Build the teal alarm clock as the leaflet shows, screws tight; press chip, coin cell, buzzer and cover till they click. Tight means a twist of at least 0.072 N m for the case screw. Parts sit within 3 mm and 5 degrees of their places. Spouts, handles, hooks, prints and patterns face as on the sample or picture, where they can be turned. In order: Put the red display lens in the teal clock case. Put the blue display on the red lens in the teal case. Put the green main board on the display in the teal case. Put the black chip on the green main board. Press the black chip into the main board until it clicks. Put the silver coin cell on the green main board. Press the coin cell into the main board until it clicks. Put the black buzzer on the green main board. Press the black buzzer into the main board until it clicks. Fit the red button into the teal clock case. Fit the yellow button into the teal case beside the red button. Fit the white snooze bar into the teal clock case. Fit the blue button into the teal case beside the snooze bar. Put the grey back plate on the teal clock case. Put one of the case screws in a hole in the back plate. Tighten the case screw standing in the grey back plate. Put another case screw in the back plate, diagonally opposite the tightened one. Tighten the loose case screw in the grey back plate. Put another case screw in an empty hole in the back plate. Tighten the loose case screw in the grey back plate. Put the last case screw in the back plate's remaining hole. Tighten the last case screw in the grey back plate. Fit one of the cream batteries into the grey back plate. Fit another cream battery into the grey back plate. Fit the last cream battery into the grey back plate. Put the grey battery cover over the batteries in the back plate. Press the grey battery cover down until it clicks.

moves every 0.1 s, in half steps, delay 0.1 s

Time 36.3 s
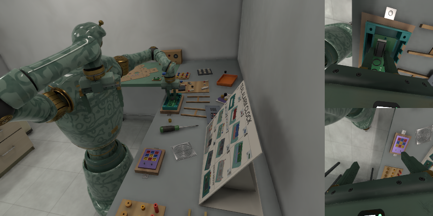C531 R437583399500600500598500519110e393542343 L498643514500600500597500475027e474584582

L502468504500502500500
L516458527500512500500
L529458554502524501500
L541472577502528501500
L551488590500528500520
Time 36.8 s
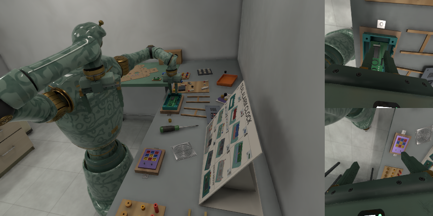C531 R437583399500600500598500519110e393542343 L503634522499600500593501463027e470581585

L552496596500530500500
L551500597502530501500
L552500596503530499500
L552500596501528498500
L552500596501528498500
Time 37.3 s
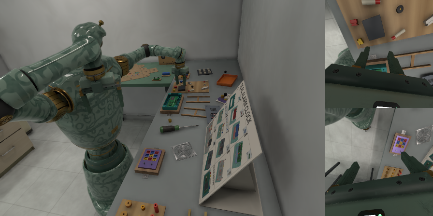C531 R437583399500600500598500519110e393542343 L518633548499600500579501439047e460579590

L554502597501530498500
L552506596503530499500
L550510589503530499500
L540520571500530500500
L527528551501530498500
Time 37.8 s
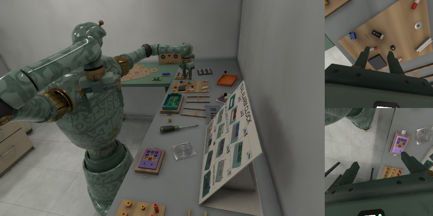C531 R437583399500600500598500519110e393542343 L531634571500600500561500421047e461579590

L516528527503530499500
L506522509503528499500
L501512503501516498500
L499504502
hold
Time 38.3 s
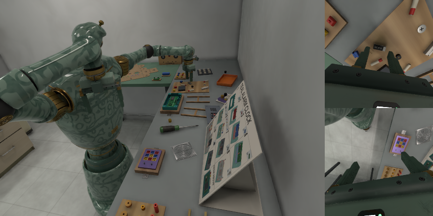C531 R437583399500600500598500519110e393542343 L535641579500600500540500408047e463580589

hold
L502514497500500500500
L502528497500502500500
L501530498
L499526497
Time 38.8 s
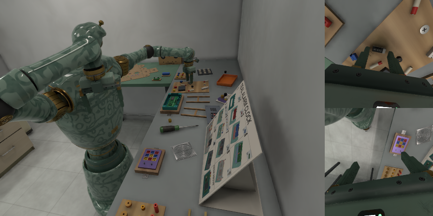C531 R437583399500600500598500519110e393542343 L535645578500600500540500408047e464581588

L498520499
L500514500
L499508502
hold
hold
L500502500
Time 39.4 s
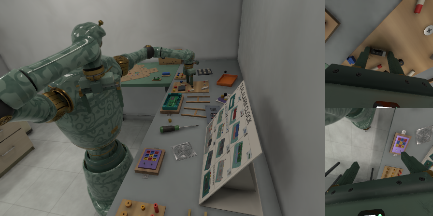C531 R437583399500600500598500519110e393542343 L535648578500600500540500408047e465582588

L500496500
hold
hold
hold
L499498502500500500483
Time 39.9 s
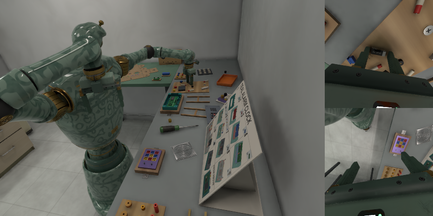C531 R437583399500600500598500519110e393542343 L535648578500600500540500408047e465582588

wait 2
L498498499
hold
L500498500500500500494
L500496500
L500484500500494500500
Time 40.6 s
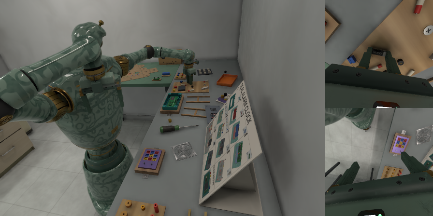C531 R437583399500600500598500519110e393542343 L535647578500600500540500408035e465581588

L498468496500484500500
L490450482500460500500
L480442465501438498500
L468454446501428498500
L460472429498426499500
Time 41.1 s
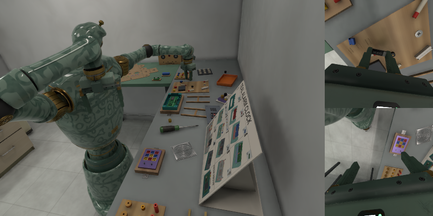C531 R437583399500600500598500519110e393542343 L532636573501600501569500428035e462580589

L454486423498426499500
L452494419498426499500
L452500419497426501500
L452502416497424501500
L453500417497426501500
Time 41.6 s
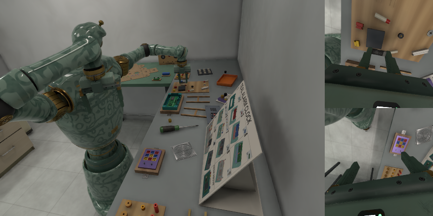C531 R437583399500600500598500519110e394542343 L521634554501600501599499484035e459578591

L452500416498426499500
L451500418498426499500
L452500419497424501500
L452504419497426501500
L456508421497426501500
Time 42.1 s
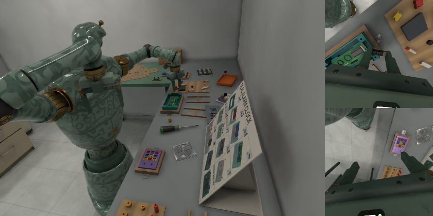C531 R437583399500600500598500519110e394542343 L507634529500600501581499558035e464580588

L463516436497426501500
L471524453497428501500e527510480
L482524472497438501500e516506486
L492518490500452500500e508502495
L497512498500474500500
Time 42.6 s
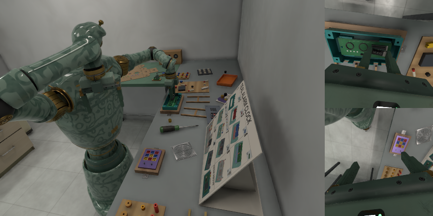C531 R437583399500600500598500519110e393542343 L499639516500600500531500595035e472584583

hold
hold
hold
L499500502498500499500
L499502502
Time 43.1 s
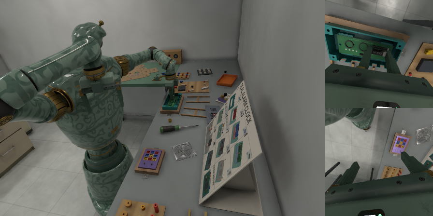C531 R437583399500600500598500519110e393542343 L499640516500600500524500597035e473584583

L497502501498500499500
L497502501
hold
L500502500
L499502502
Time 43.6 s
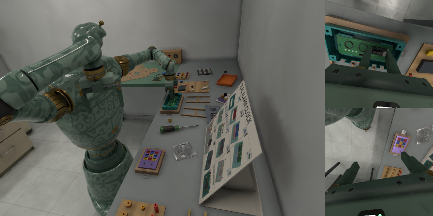C531 R437583399500600500598500519110e394542343 L499641516500600499524501597035e472584584

hold
L500500500
hold
hold
L498500499
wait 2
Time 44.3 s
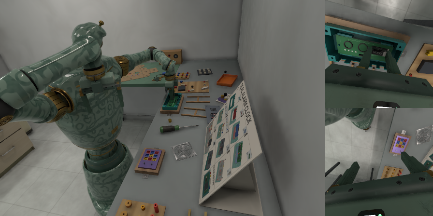C531 R437583399500600500598500519110e394542343 L499641516500600499524501597035e472584584

L499500502
hold
hold
L500500500500500500510
L500500500500500500506
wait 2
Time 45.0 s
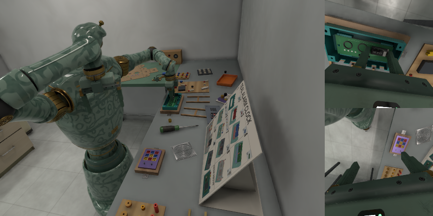C531 R437583399500600500598500519110e394542343 L499642516500600499524501597045e472584584

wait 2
L500496500
L500490500
L498484499
hold
L500496500502500501500
